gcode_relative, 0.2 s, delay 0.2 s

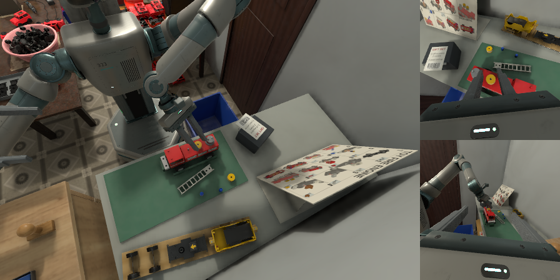R 463 -270 1095, 30 94 -13, 95 -31 -3, 128. L 605 155 919, 59 30 -75, 45 -89 0, 40. Base. Camera 866 8 1556, -36 27 -90, 46 88 8

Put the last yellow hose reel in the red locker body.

T1 G91 G1 X0.4 Y0.6 Z-0.1
T2 G91 G1 X37.1 Y18.4 Z-19.4 A0.0 B-0.4 C-3.3 S40.2
